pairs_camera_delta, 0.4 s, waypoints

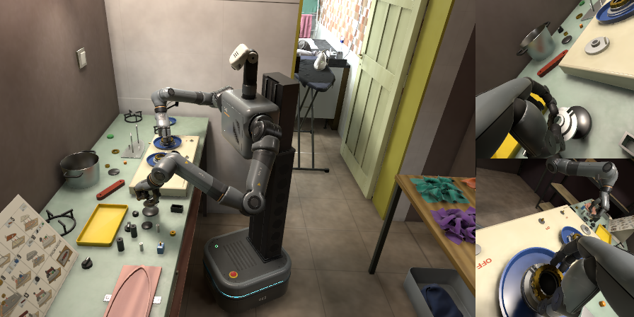R -377 -107 1864, -3 86 50, 23 49 -84, 58, tips 16 7 124, 27 82 125, 6 81 125, -14 43 57. L -357 174 1413, -4 86 51, 89 27 -38, 6, tips 18 -30 108, 25 -60 110, 6 -45 63, -14 -43 56. Base. Camera 1762, 4 -87 -50

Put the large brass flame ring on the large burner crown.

R: position x=+0 y=+0 z=+0 rotation rx=+0.1 ry=+0.0 rz=+0.0 grip=+13 thumb thumb_x=+0 thumb_y=-6 thumb_z=+0 index index_x=+1 index_y=+8 index_z=+0 middle middle_x=+0 middle_y=+9 middle_z=+0 ring ring_x=+0 ring_y=-1 ring_z=+4 | L: position x=+0 y=+0 z=+0 grip=-6 thumb thumb_x=+2 thumb_y=-10 thumb_z=-4 index index_x=-1 index_y=+10 index_z=-6 middle middle_x=+0 middle_y=+0 middle_z=+0 ring ring_x=+0 ring_y=+0 ring_z=+0 | base forward=+0 left=+0 turn_left=+0.0
